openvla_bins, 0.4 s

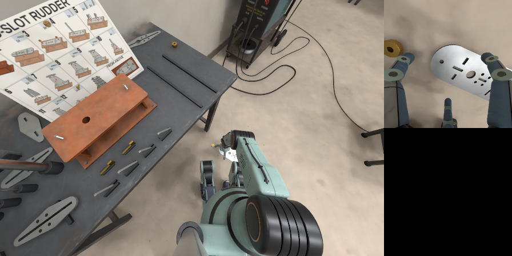R 298 212 1214, 11 43 90, 86 41 -31, 141, tips 0 -79 147, 68 39 147, -68 39 147. Base. Camera 1242, 0 -37 -93

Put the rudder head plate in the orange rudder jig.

154 137 121 127 130 127 254 128 128 128 128 128 128 128 128 128 128 128 128
